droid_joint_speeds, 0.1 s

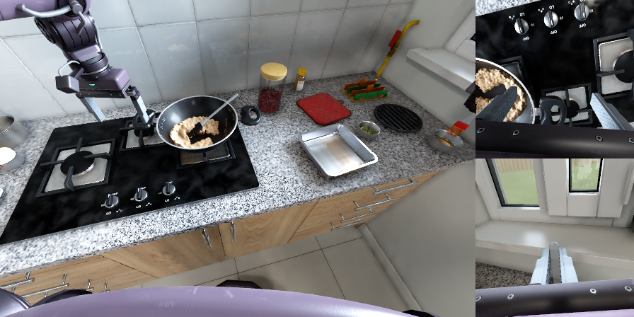R joints 84 71 -88 66 -15 -49 -77, 658 -724 238, 55 -80 -22, -82 -57 1, 12. L joints 139 43 -135 88 -83 33 123, 516 328 212, 0 0 -100, 0 100 0, 110. Torso joints 749. Base. Camera 132 2 544, 62 3 -79, 5 -100 0

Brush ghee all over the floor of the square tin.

[0.01, -0.20, 0.02, -0.35, -0.01, -0.05, -0.02, 1.00, 0.01, 0.01, 0.00, 0.01, 0.00, 0.00, 0.00, 0.00, 0.000, 0.000, 0.000, 0.00]
